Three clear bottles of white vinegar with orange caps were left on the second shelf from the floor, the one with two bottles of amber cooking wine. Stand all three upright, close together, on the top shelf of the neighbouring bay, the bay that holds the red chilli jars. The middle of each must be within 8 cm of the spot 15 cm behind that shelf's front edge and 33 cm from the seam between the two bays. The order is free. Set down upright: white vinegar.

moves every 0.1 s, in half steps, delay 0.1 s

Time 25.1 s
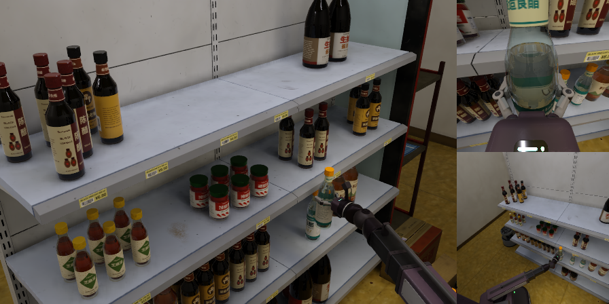C526 R587722608442498581581500558061e621723544

R500448500e500456500
R500448500e500456500
R500448498e500456500
R500446498e500456500
R500448498e500456500
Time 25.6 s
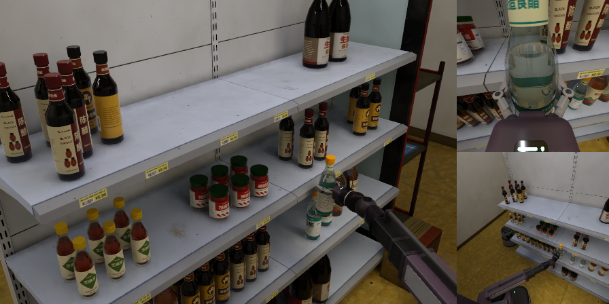C526 R587710608442498581581500558061e621711544

R500448500e500456500
R500448500e500456500
R500448500e500456500
R500448498e500456500
R500448498e500456500
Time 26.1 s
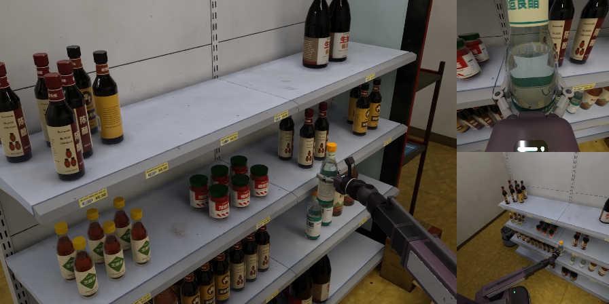C526 R587697608442498581581500558061e621698544

R500448498e500456500
R500448500e500456500
R500452500e500456500
R500460500e500456500
R500468498e500464500
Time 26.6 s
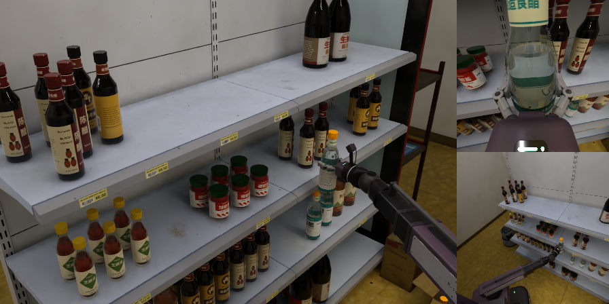C526 R587685608442499581581500558061e621686544

R500478498e500478500
R500486498e500490500
Re500496500
R500498500
hold
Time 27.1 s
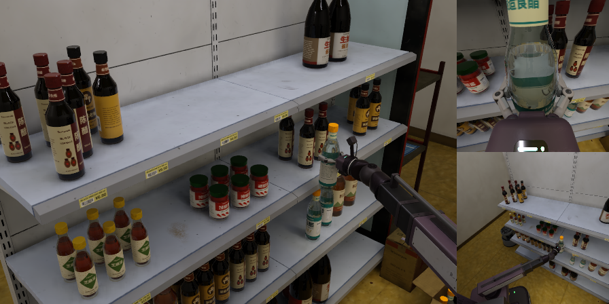C526 R587680608442500581581500558061e621679544

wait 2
R500498498
R500494498
R500486498e500488500
R500478500e500480500
R500470500e500474500
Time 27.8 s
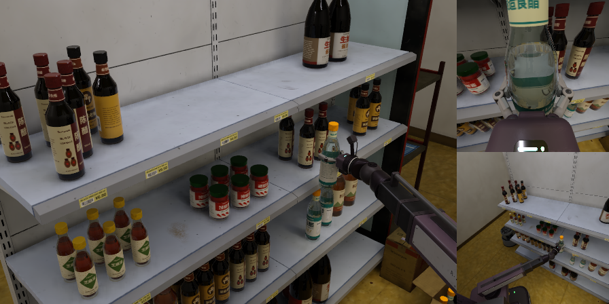C526 R587678608442500581581500558061e621678544

R500464500e500466500
R500458498e500460500
R500452498e500458498
R500444498e500456500
R500438498e500456500
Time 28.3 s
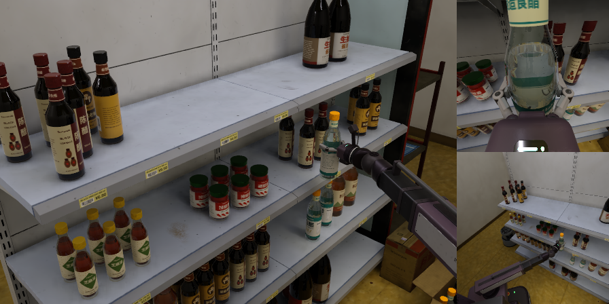C526 R587667608442500581581500558061e621669544

R500442498e500456500
R500448500e500456500
R500448500e500456500
R500448500e500456500
R500450498e500456500
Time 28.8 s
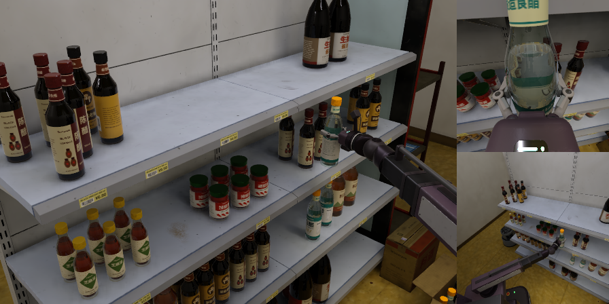C526 R587654608442498581581500558061e621656544

R500446498e500456500
R500446498e500456500
R500450498e500456500
R500450498e500456500
R500448500e500456500
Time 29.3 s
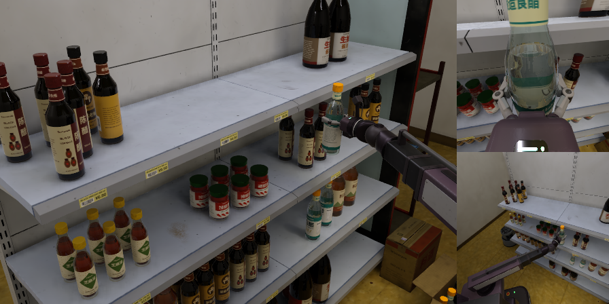C526 R587642608442498581581500558061e621643544

R500446500e500456500
R500446498e500456500
R500446498e500456500
R500446498e500456500
R500448500e498456500
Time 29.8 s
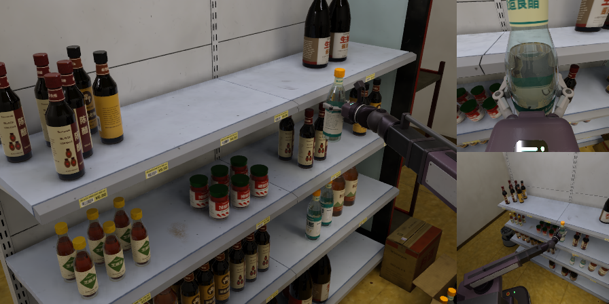C526 R587630608442498581581500558061e621631544

R500448500e500456500
R500448498e500456500
R500448498e500456500
R500448498e498456500
R500448500e498456500
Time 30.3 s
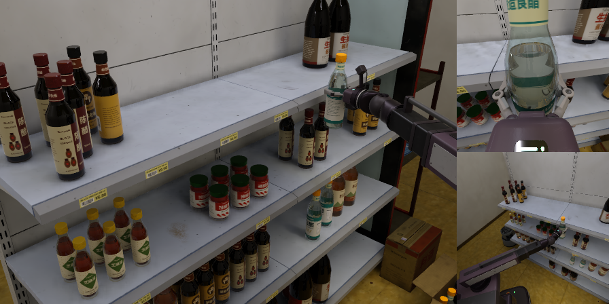C526 R587616608442498581581500558061e621618544

R500448498e500456500
R500446498e500456500
R500448498e500456500
R500448500e498456500
R500448500e500456500
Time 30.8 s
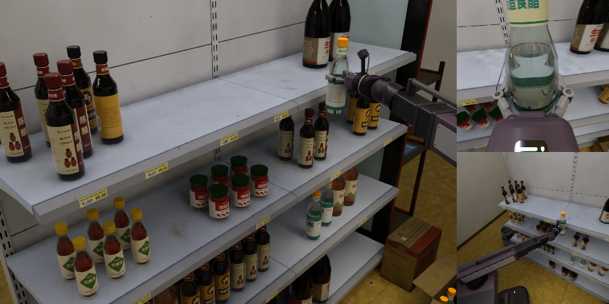C526 R587604608442498581581500558061e621606544

R500448498e500456500
R500452498e500456498
R500458498e500456500
R500468498e498464500
R500476498e500476500
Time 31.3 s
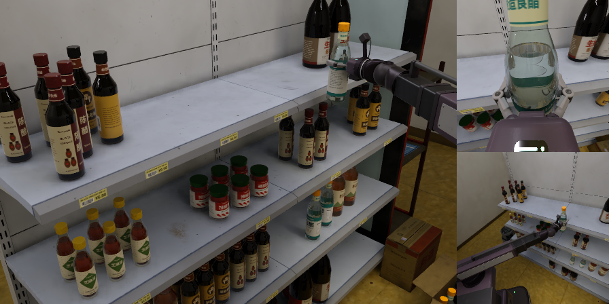C526 R587592608442500581581500558061e621593544

R500486498e498488500
hold
R500498500
hold
hold
hold
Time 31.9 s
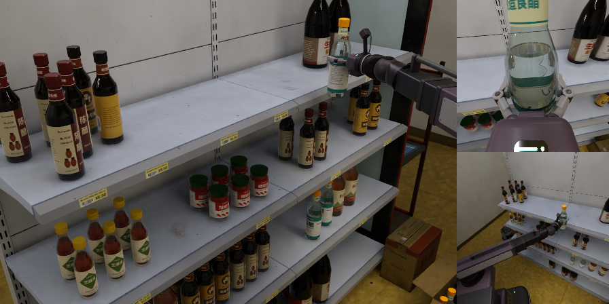C526 R587590608442500581581500558061e621590544

R479498483498498500500
R458498466498494500500
R440498453500492498500
R432500447500490498500
R423500442500488500500
R415500436500488500500
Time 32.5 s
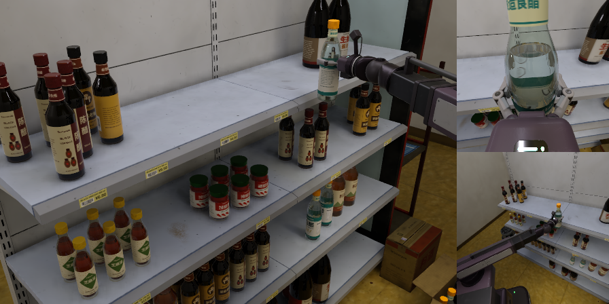C526 R577590601438501579579500562061e613589538

R409500434500488500500
R407498435500486500500
R407498439500486500500
R405500443500486500500
R402500447500488500500
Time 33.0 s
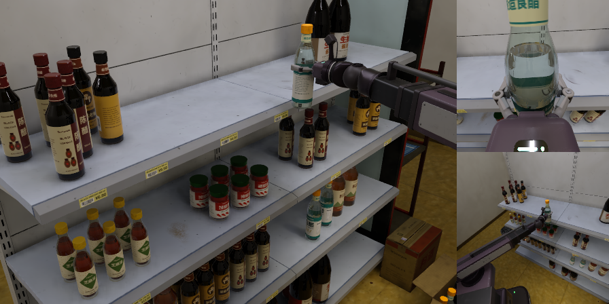C526 R551590583429500570570500571061e597589526

R400500451500488500500
R398500455500488500500
R396500461500488500500
R393500467500488500500
R391500473500490500500
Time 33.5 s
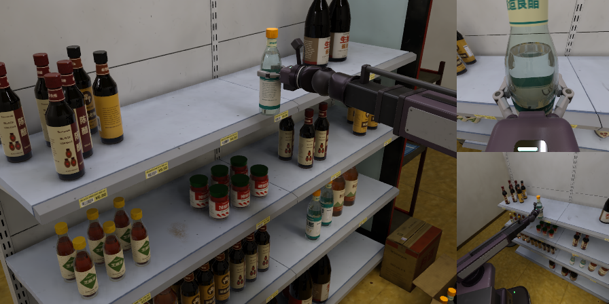C526 R524590571422500562562501578061e576589520

R391500483500490500500
R390500491500492500500
R392500503500492500500
R393500511500494500500
R397500523500494500500
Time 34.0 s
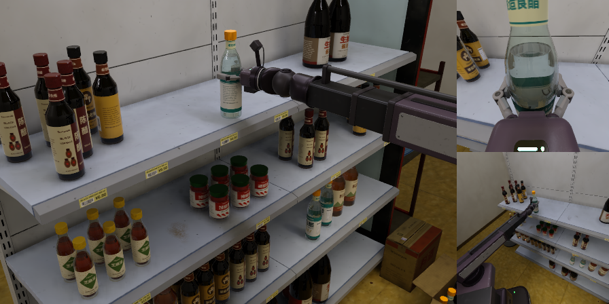C526 R494590567417501556556501583061e551589521

R400500529
R414498536
R428498537
R444498533
R457500528
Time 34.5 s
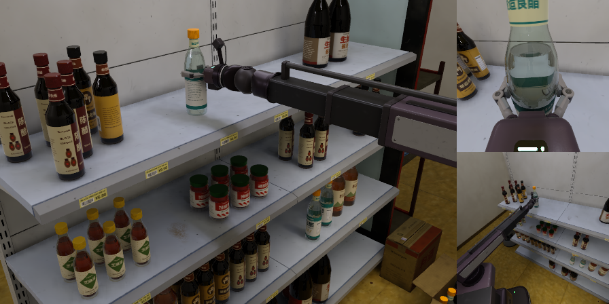C526 R469590574415500553553501585061e528589531

R469500521
R477498515
R490498508
hold
hold
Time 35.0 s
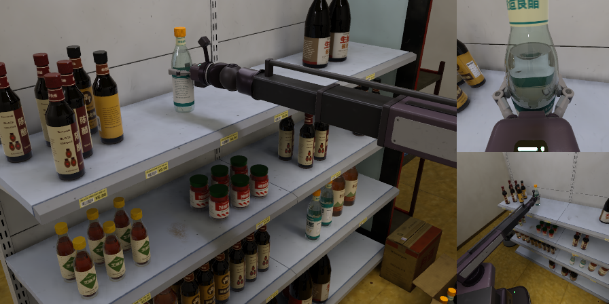C526 R460590580415501553553501585061e520589537

hold
hold
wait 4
R502500498
R502502498e502508500
R502504498e502510502
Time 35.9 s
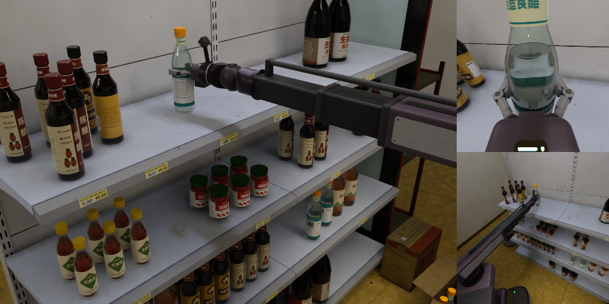C526 R460590580415501553553501584061e520589537

R502506498e502512502
R502508500e500512502
R502508500e500512502
R500508498e500512502
R500506498e500510500
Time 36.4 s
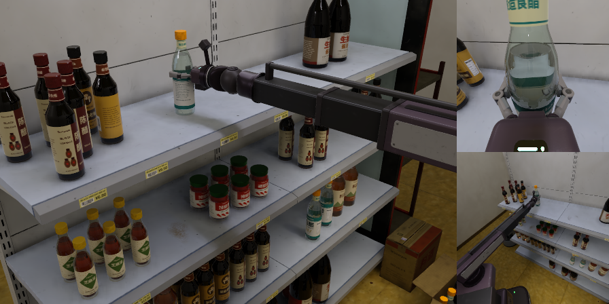C526 R461592580415500553553501585061e520592537

R500506498e500510500
R502506498e502510502
R502506498e502510502
Re502508502
hold
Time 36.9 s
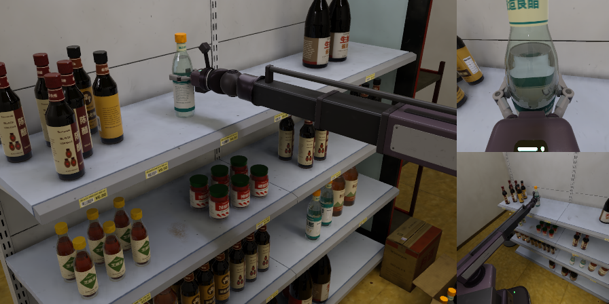C526 R461594580415500553553500585061e520594537

hold
hold
R500496500
hold
hold
hold
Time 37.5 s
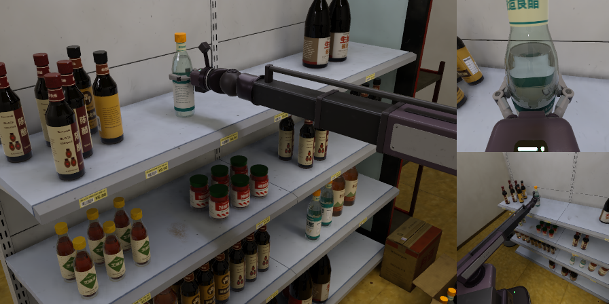C526 R460594580416501553553501584061e520593537

R502500498500500500510
hold
hold
R502500498
hold
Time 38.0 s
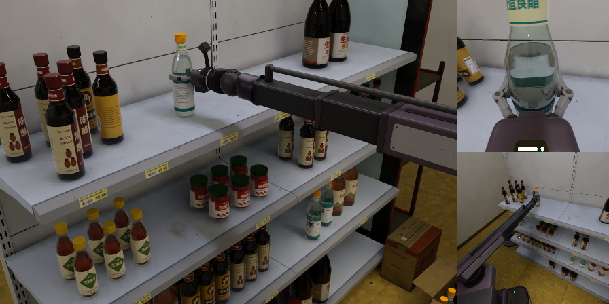C526 R460594580416501553553501584061e520593537

hold
hold
hold
hold
R510500494
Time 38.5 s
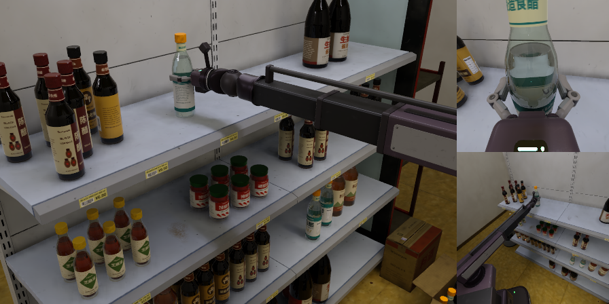C526 R461594580416501553553501584070e520594537

R527500483
R541500474
R547500470
R556500467
R566500461
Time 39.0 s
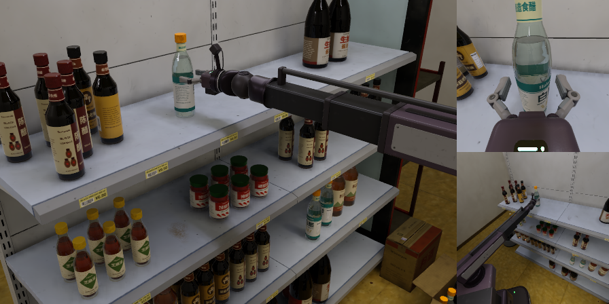C526 R468594575416501554554501584070e528594532

R582500460
R596500463
R604500471500502500500
R607500483500504500500
R608500497500506500500
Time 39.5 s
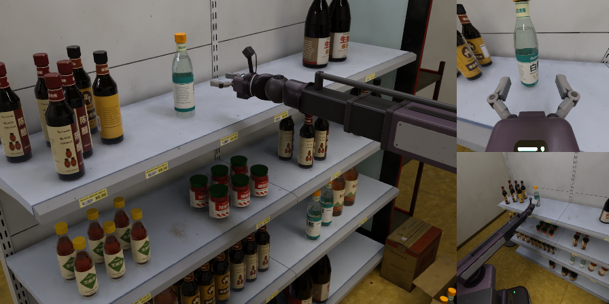C526 R494594565416501554554501584070e549594521

R610500509500508500500
R607500519500508500500
R607500529500508500500
R604502537500510500500
R602502545500510500500
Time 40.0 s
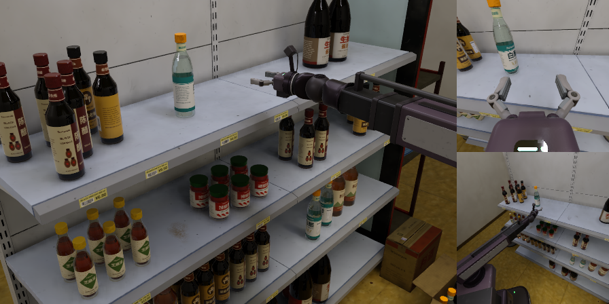C526 R524594569420500560560501580070e575594519

R598500551500510500500
R596500555500512500500
R593500559500512500500
R591500562500510500500
R589500566500510500500
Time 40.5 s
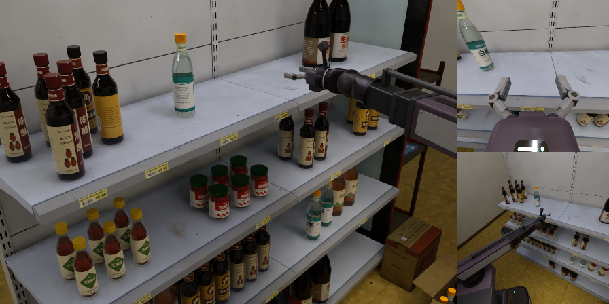C526 R550594583426501567567501574070e595594527

R587500568500512500500
R587500570500512500500
R585500572500512498500
R585500574500512498500
R585500574500512500500
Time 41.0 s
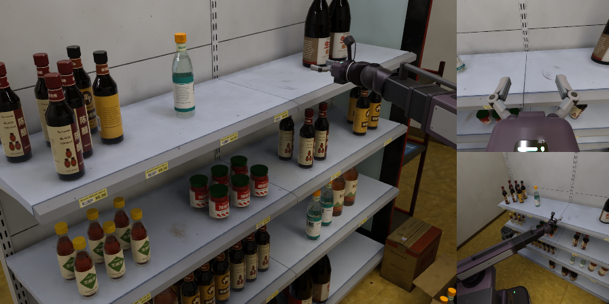C526 R574594602433501574574500567070e612594541

R585500572500512500500
R583500572500512500500
R579500568500512500500
R573500562500510500500
R562500553500510500500
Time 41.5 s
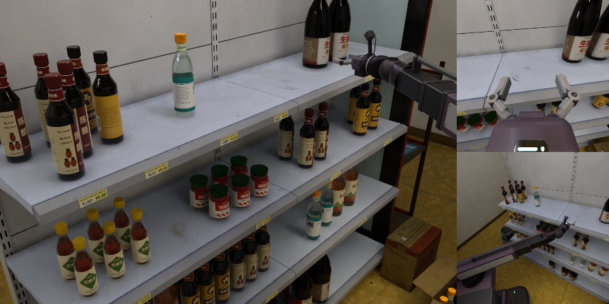C526 R594594620440501580580500560070e627594556

R548500542500508500500
R529500525
R512500511
hold
hold
